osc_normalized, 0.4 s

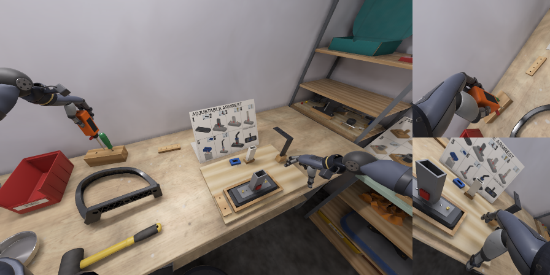R 537 -349 120, 0 0 -100, 86 50 0, 96, tips 15 -12 123, 24 106 124, 6 106 125, -10 40 66, -21 39 60. L 543 571 322, 2 2 -100, -99 -11 -2, 35, tips 17 -21 124, 20 -72 126, 4 -71 125, -12 -70 122, -28 -67 109. Base. Head 7 41. Camera 134 11 647, 75 10 -66, 13 -99 0

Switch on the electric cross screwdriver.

[0.000, 0.000, 0.000, 0.000, 0.000, 0.000, -1.00, 0.000, 0.000, 0.000, 0.000, 0.000, 0.000, 0.000, 0.000, 0.000, 0.000, 0.000, 0.000, 0.000, 0.000, 0.000, -0.163, -0.583, -0.010, -0.007, -0.001, -0.296, 0.57, -0.010, -0.003, 0.000, 0.000, 0.000, 0.000, 0.000, 0.000, 0.000, 0.000, 0.000, 0.000, 0.000, 0.000, 0.000, 0.000, 0.000, 0.000, 0.000, 0.000]
